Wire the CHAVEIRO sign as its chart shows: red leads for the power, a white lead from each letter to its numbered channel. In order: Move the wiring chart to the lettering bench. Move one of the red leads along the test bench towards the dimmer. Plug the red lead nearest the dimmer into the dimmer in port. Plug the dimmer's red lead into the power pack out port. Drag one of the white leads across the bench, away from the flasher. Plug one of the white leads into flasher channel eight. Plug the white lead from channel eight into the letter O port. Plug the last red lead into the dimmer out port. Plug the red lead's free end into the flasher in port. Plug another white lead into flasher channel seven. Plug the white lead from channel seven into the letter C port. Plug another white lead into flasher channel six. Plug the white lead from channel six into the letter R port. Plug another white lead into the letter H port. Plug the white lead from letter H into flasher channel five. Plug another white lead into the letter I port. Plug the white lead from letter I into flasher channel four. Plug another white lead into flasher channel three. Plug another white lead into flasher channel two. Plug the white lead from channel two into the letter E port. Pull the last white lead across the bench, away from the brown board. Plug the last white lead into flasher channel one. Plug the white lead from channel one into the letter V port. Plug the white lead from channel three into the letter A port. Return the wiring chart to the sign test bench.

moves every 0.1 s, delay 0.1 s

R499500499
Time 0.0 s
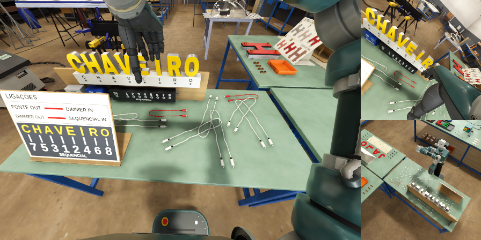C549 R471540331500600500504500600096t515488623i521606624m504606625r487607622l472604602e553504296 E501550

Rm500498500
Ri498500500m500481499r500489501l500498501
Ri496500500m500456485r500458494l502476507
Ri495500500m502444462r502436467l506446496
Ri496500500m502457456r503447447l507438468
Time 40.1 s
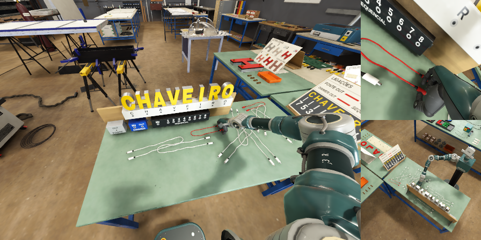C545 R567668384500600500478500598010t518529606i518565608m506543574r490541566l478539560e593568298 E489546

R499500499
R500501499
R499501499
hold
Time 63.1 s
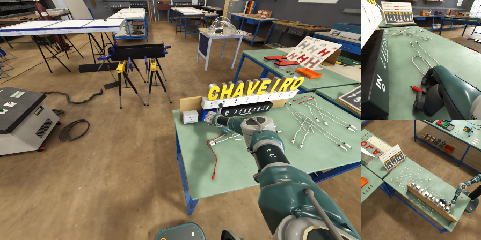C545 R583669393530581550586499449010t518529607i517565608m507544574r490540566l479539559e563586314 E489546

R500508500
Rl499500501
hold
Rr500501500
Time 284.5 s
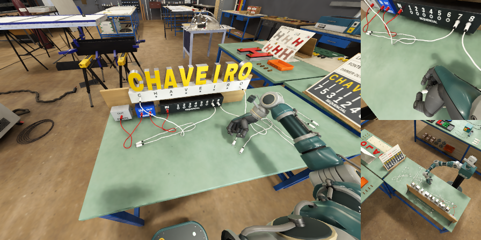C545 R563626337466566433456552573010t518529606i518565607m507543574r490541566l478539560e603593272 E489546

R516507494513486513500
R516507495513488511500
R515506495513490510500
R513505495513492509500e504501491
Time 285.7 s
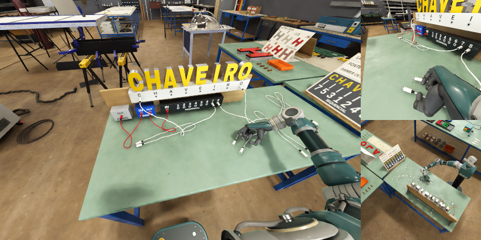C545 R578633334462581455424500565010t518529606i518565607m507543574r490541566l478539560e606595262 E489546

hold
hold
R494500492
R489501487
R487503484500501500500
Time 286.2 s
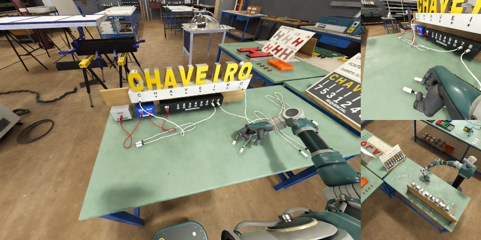C545 R577633333462581455424500565010t518529606i518565607m507543574r490541566l478539560e606595260 E489546

R488506485500502500500
R491511489500503501500
R494514493
R497513496500501500500
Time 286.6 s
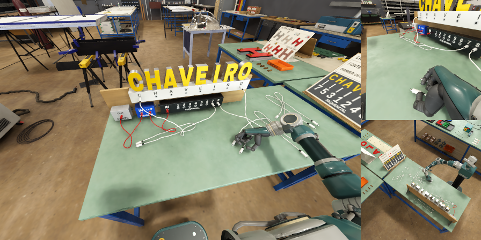C545 R573636328461581456426500567010t518529606i518565607m507543574r490541566l478539560e607596254 E489546

R498511498
R499506499
hold
Rl501500500
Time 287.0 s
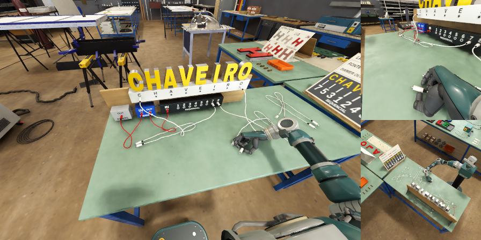C545 R572641327460581457426500567010t518529606i518565607m507543574r490541566l478539560e606598253 E489546

hold
Rt500502500i500498500
Rt500505500i501495500
R499501499
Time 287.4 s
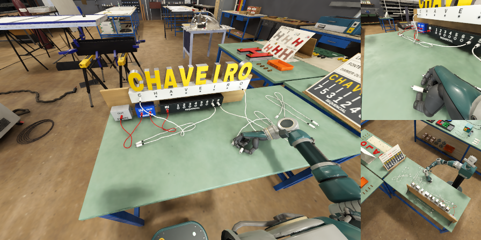C545 R572641327460581457426499567010t518529606i518564608m507543574r490541566l479539560e606598253 E489546

Ri501495500
Rt500502500i500495500
Ri500495500
Rt500502500i500495500
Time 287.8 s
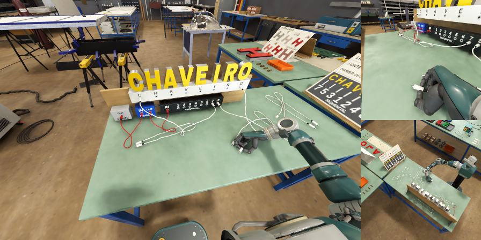C545 R572641328460581457426499567002t518534606i519559608m507543574r490541566l479539559e606598253 E489546

Rt500501499i501497499
R500501498t500505497i501494497m500500498r500500497l500500498
Rt501508496i502492495m500500497l500500497
hold
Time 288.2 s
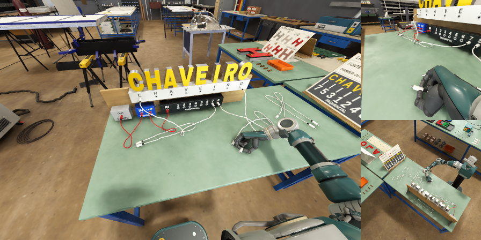C545 R572641328460581457426499567001t518534606i519556608m507544573r490541566l479539559e606598253 E489546

Rm500500497r500500497l501500497
Ri501492496m500500497
R499497498t501508497m500500497r500500497l501501498
R499493498m500500497r500500497l500500498
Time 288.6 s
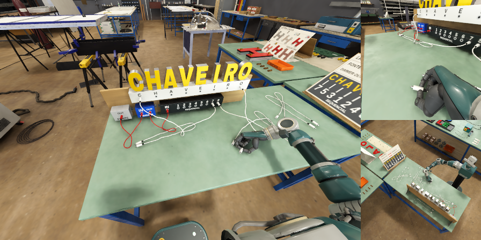C545 R572641327460581457426499567000t518534606i519556608m507544569r490540562l479539556e606598253 E489546

R499488499t501507497i501493496m500500497l500500498
R499483499t500504498i500495497m500500497r500501497l500500498
R499477499i500496498
R499474498m500501499l500501499
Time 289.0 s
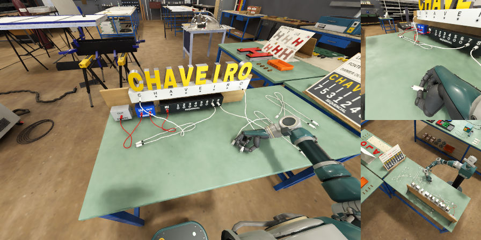C545 R572637327460581457426500567000t518535606i519556608m507544566r490540559l479539553e607597253 E489546

R499483498r500501499
R499493499r500501500l500501500
hold
hold
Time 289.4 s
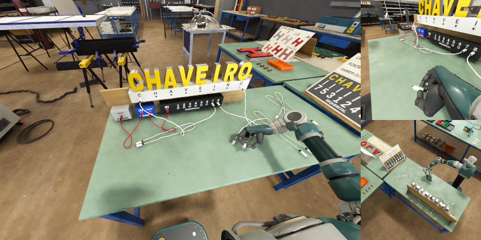C545 R572630327460581457426500567001t517534606i519556608m507544565r490542557l479540552e608594253 E489546

R499500498
R498492499500502500500
R497478501500505501500e504492497
R496469504500509501500
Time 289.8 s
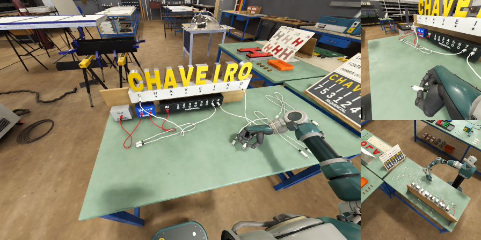C545 R572629327460581457427500568001t517534606i519556608m507545565r490542558l479541552e608594252 E489546

R494471507501514501500
R493476509501517501500
R492481510501518501500
R491484511501518501500
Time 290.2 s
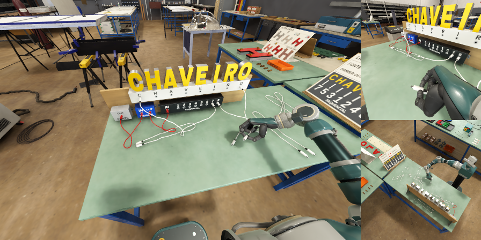C545 R570617331451581466441498581001t517534606i519556608m507545565r490542558l479541552e610592249 E489546

R491487512501518501500
R491488513501518500500
R491490513501518500500
R491491513502518501500e500501494
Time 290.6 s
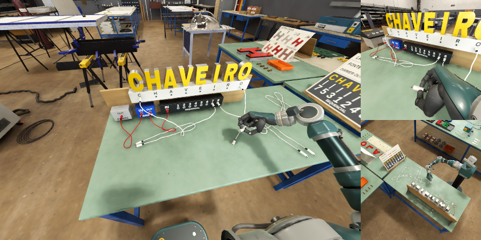C545 R566611338444581481465497594001t517534606i519556608m507545565r490542558l479541552e609594246 E489546

R490493513502518501500e501499494
R490494513501518500500
R490495514501518500500
R489496514502518500500
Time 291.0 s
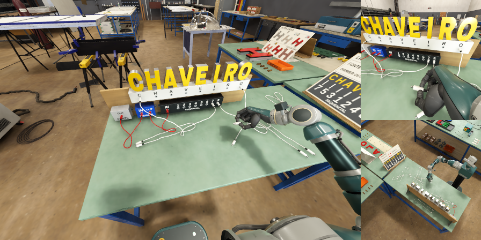C545 R563608345441581498492496600001t517534606i518556608m507545565r490542558l479541552e610593244 E489546

R489497514502518500500
R489498514501518500500i501495497
R489498515501518500500i501496498
R489499515502518500500
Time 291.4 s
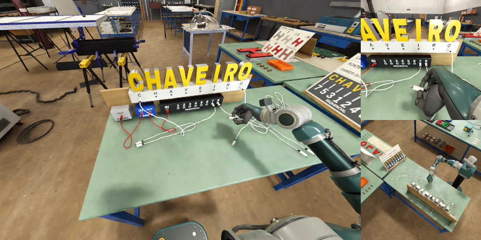C545 R559607352443581516518494598001t517534606i519556608m507545565r490542558l479541552e611591246 E489546

R490501515502518500500
R490502515501518500500i501495497
R490502515501518500500i501496498
R491503516501519500500
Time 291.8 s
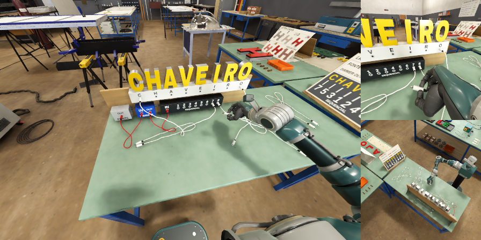C545 R555608360450581532543492590001t517534606i519556608m507545565r490542558l479541552e611589253 E489546

R491504516501519499500
R490504516501518499500
R490505516501518499500i500495497
R490507517501519499500i500496498
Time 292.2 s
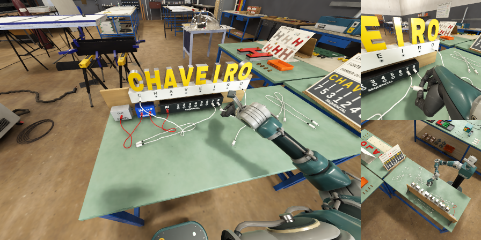C545 R552609368461580545566490575001t517534606i519556608m507545565r490542558l479541552e604597265 E489546

R490508517501519499500
R489509517501518499500t501505498i501495497
R490511517501518499500t501506498i501494497m500500499r499501499l500501499
R490513518501518499500t501506497i501493496e466514525
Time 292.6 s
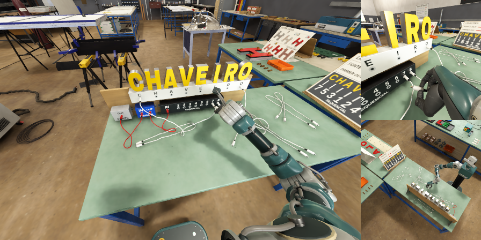C545 R549613376476580555583488554001t517534606i519556608m507545565r490542558l479541552e590609277 E489546

R490515518501518498500t501506498i501494497m500500498r500501498
R491517518500517498500t501505498i501495497
R490519517500516499500t501503499i501496498m499500500
R492522515501513499500m500500501r500500501
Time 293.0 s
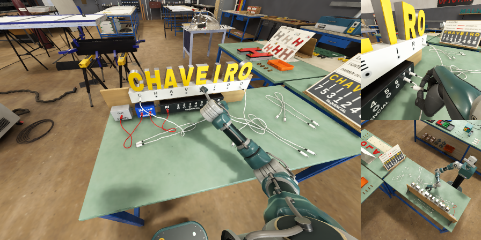C545 R545619385493580559594486530001t517535606i518556608m507545563r490543556l478542551e575614288 E489546

R494525513501508499500m500500502l501500501
R496520510500504500500r500499501
R498510504t501504498i501495497
Ri501496497
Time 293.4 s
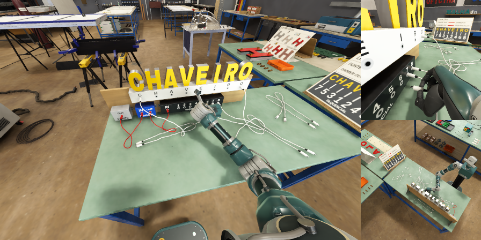C545 R543629391502580560597485517001t517534606i519556609m507545564r490543557l479542552e565617292 E489546

hold
Rl500499500
Ri500496498
R500498502499502499500
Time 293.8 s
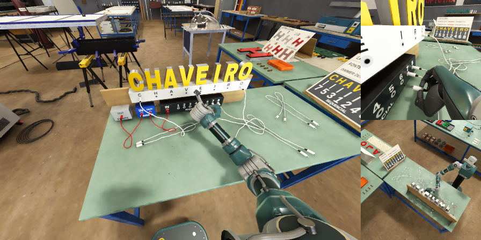C545 R543630391501580560597485517001t517535606i519556608m507545565r490542557l479541552e565617292 E489546

R500495507498505499500
R498495511497506499500
R497496512496506499500e486489517
R498497508
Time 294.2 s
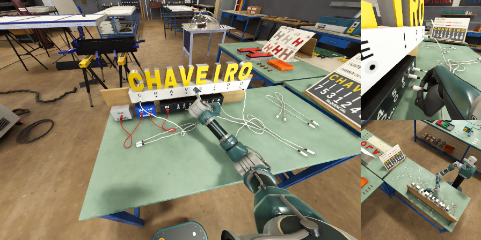C545 R543629394505582558598485512001t517535606i518556608m507545565r490542557l478541552e561616296 E489546

hold
R499499499
hold
hold
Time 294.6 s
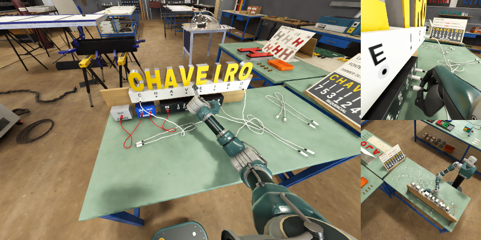C545 R543628396508583556598485509001t517535606i518556608m507545565r490542557l478541552e559614299 E489546

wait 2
R498499499
R497499500
R497499502
R498499504
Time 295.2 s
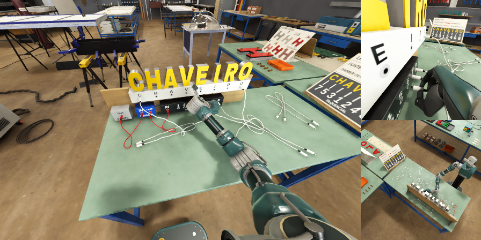C545 R543628396508583556598485509001t517535606i518556608m507545565r490542557l478541552e558614299 E489546

R498499504
R498499504
hold
Rt500504499
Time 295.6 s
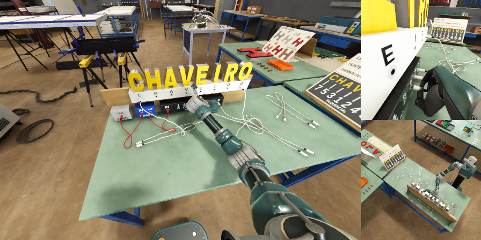C545 R542628398508583555598485509001t517535606i518556608m507545565r490542557l478541552e557613301 E489546

Rt500504498i501494497
Rt501505498m500500499r499501499l500501499
R499498500499501500500t502508496i502491495l500501500
R498497500496503500500t502514493i503486491m499500500r499500500
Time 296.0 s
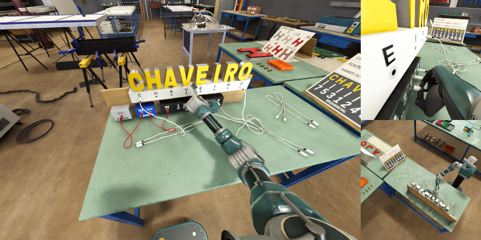C545 R542628399508583555598485509001t517535606i518556608m507545565r490542557l478541552e557613301 E489546

R497497500494505499500t504521487i505480485
R497498502495504499500m500500499
R498498503t504522486i505479484r500501499l500500499
R498498504
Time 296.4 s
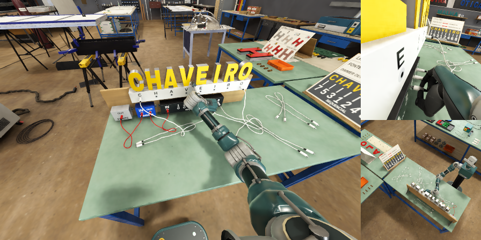C545 R542628399511586549599484505000t517535606i518556608m506545564r489542557l478542552e553611304 E489546

R498498505
hold
hold
hold
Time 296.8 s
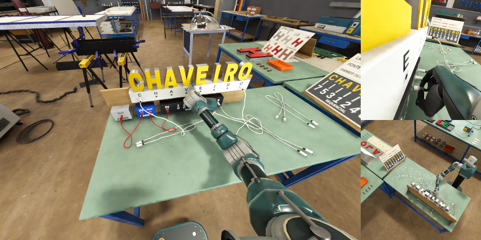C545 R542627400511587549599485505000t516536606i518556609m506545563r489543556l478542551e552610305 E489546

R498499505
R498500506
R498500507
R498500508
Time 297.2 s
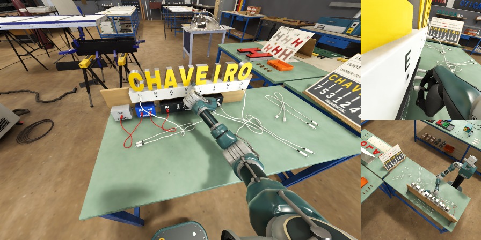C545 R542628401511587549599484505000t515536605i518557609m506545563r489543556l478542551e551610306 E489546

R498499507
R498498507
hold
hold
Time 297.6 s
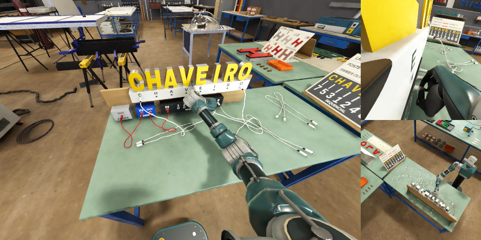C545 R541628402511587549599484505000t515536605i518557609m506545563r489543556l478542551e551609307 E489546

R498498504
R499499502
R499499499
R500499498t505516491i504483488
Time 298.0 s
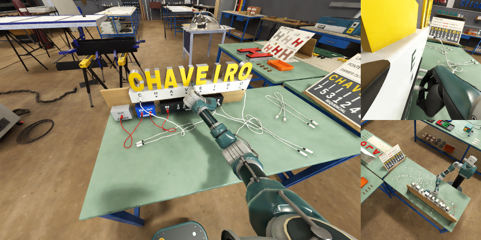C545 R541628402511586549599485505000t514536605i518557609m506545563r489543556l478542551e551610306 E489546

R499499497t501506498i501493497
Rt500499500i500501500
R499499498
Rt500498500i500502500
Rt500497501i500502500
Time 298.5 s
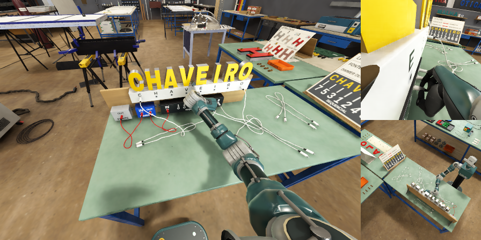C545 R542628400511586549599485505001t515535605i518558609m506545563r489543556l478542551e552610305 E489546

Rt500494500i499507499m500500502r500499501l500499501
Rt501494501i499509499m500499506r500500503l500500503
Rt502497500i499506499m500498507r500498506l500499504
Rm500499507r500499503l502497504
